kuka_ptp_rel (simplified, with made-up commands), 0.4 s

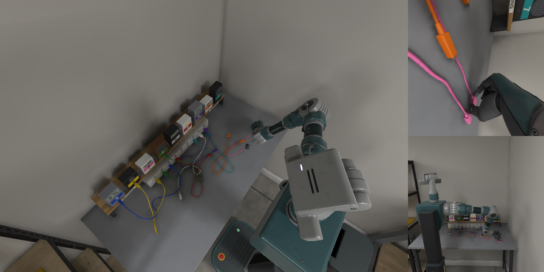R joints 64 75 -122 92 10 -64 82, 353 -585 13, -30 -63 -71, 91 -41 -2, 10, tips 15 30 124, 15 66 126, 7 44 75, -10 40 66, -21 39 59. Torso joints 812. Base. Camera 174 254 1119, 34 -43 -83, -79 -62 0

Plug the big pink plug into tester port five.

PTP_REL {A1 -0.95, A2 -0.25, A3 -0.04, A4 -0.07, A5 -1.92, A6 -0.67, A7 2.60}
GRIP(1.2)
SET_thumb({thumb_x 1.1, thumb_y 7.6, thumb_z -1.2})
SET_index({index_x 1.4, index_y -7.0, index_z -1.7})
SET_middle({middle_x 0.1, middle_y 0.1, middle_z -2.4})
SET_ring({ring_x -0.6, ring_y -0.1, ring_z -2.0})
SET_little({little_x -0.1, little_y 0.0, little_z -1.5})
